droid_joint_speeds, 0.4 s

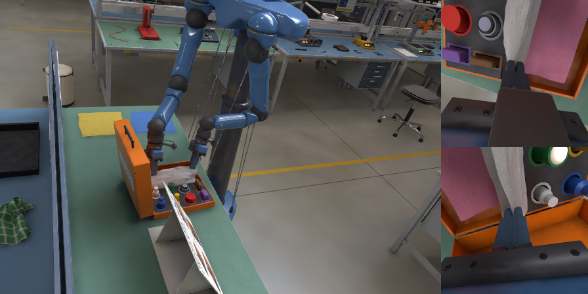R joints -37 34 50 6 -71 52, 544 164 913, 13 22 -97, 25 94 24, 2. L joints -10 -26 120 -12 -74 -7, 351 216 912, 36 15 -92, -26 -93 -25, 2. Torso joints 812. Base. Camera 1309 1183 1978, -63 -54 -56, -73 66 18

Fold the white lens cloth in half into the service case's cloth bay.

[0.13, -0.28, 0.27, 0.15, 0.12, -0.16, 1.00, -0.52, 0.02, -0.21, -0.33, 0.04, 0.57, 0.99, 0.000, 0.000, 0.000, 0.000]
